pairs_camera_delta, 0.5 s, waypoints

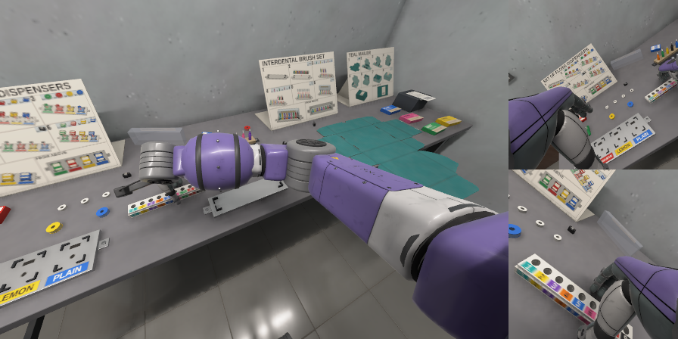R -246 70 520, 0 71 70, -52 -60 61, 56, tips 15 11 124, 21 82 125, 4 82 125, -12 83 122. L -439 80 88, 0 71 70, 43 63 -64, 96, tips 15 12 123, 21 -106 124, 4 -106 125, -13 -107 122. Base. Head -25 45. Camera 441, 0 -71 -70

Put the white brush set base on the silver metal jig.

R: position x=+0 y=+6 z=+7 rotation rx=+0.2 ry=-0.1 rz=+0.1 grip=-7 thumb thumb_x=+0 thumb_y=+6 thumb_z=+0 index index_x=+0 index_y=-5 index_z=+0 middle middle_x=+0 middle_y=-5 middle_z=+0 ring ring_x=+0 ring_y=-5 ring_z=+0 | base forward=+0 left=+0 turn_left=+0.0 | head pan=+0.1 tilt=+0.0
